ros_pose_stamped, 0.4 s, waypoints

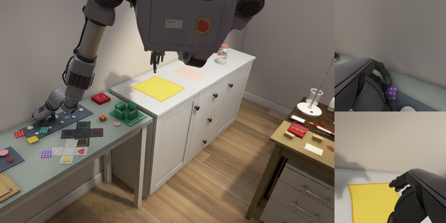R 623 -13 195, 0 0 -100, 100 0 0, 96, tips 15 -12 123, 26 105 124, 5 106 125, -16 106 122, -40 102 103. L 344 569 1, 30 -3 -95, 7 -100 5, 17, tips 16 -25 107, 23 -70 110, 5 -43 70, -11 -40 62, -27 -38 56. Base. Camera -855 189 872, 82 -17 -55, -14 -98 10
right_pose: {position: {x: 0.6227, y: -0.0133, z: 0.1954}, orientation: {x: -0.707, y: -0.707, z: 0.000, w: 0.000}}
right_gripper: {position: 0.0960}
right_thumb: {thumb_x: 0.0150, thumb_y: -0.0120, thumb_z: 0.1231}
right_index: {index_x: 0.0259, index_y: 0.1054, index_z: 0.1244}
right_middle: {middle_x: 0.0050, middle_y: 0.1063, middle_z: 0.1253}
right_ring: {ring_x: -0.0161, ring_y: 0.1062, ring_z: 0.1217}
right_little: {little_x: -0.0397, little_y: 0.1020, little_z: 0.1032}
left_pose: {position: {x: 0.3440, y: 0.5690, z: 0.0009}, orientation: {x: 0.988, y: 0.038, z: 0.149, w: 0.021}}
left_gripper: {position: 0.0166}
left_thumb: {thumb_x: 0.0159, thumb_y: -0.0253, thumb_z: 0.1073}
left_index: {index_x: 0.0230, index_y: -0.0704, index_z: 0.1098}
left_middle: {middle_x: 0.0050, middle_y: -0.0434, middle_z: 0.0702}
left_ring: {ring_x: -0.0114, ring_y: -0.0403, ring_z: 0.0624}
left_little: {little_x: -0.0271, little_y: -0.0376, little_z: 0.0561}
base: {forward: 0.0000, left: 0.0000, turn_left: 0.000}

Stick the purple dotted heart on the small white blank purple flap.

right_pose: {position: {x: 0.6226, y: -0.0136, z: 0.1953}, orientation: {x: -0.707, y: -0.707, z: 0.000, w: 0.000}}
left_pose: {position: {x: 0.3459, y: 0.5681, z: 0.0012}, orientation: {x: 0.989, y: -0.009, z: 0.146, w: 0.010}}
left_gripper: {position: 0.0187}
left_thumb: {thumb_x: 0.0164, thumb_y: -0.0235, thumb_z: 0.1079}
left_index: {index_x: 0.0228, index_y: -0.0704, index_z: 0.1097}
left_middle: {middle_x: 0.0050, middle_y: -0.0434, middle_z: 0.0700}
left_ring: {ring_x: -0.0114, ring_y: -0.0403, ring_z: 0.0622}
left_little: {little_x: -0.0271, little_y: -0.0375, little_z: 0.0562}
base: {forward: 0.0000, left: -0.0001, turn_left: 0.000}
